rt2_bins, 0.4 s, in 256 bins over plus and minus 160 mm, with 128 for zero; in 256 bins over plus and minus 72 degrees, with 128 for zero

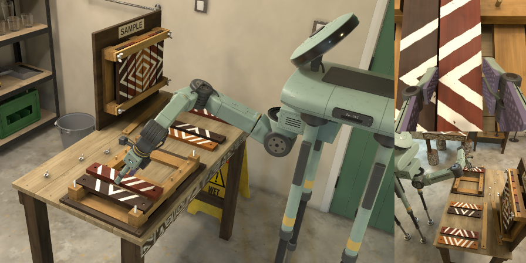R 658 420 96, 48 1 -87, 1 -100 0, 54. Base. Camera -100 1442 1006, 37 -79 -49, -88 -46 7

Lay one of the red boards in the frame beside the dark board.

0 129 128 119 128 128 128 169 128 128 128
